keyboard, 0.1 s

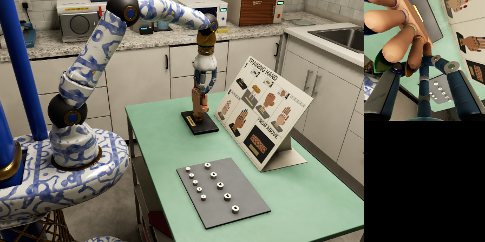R 89 532 1120, 0 100 0, 73 0 -68, 0, tips 0 -6 147, 7 4 147, -6 3 145. Base. Camera 715, 0 52 86, 100 -1 0

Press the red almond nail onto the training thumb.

> r7
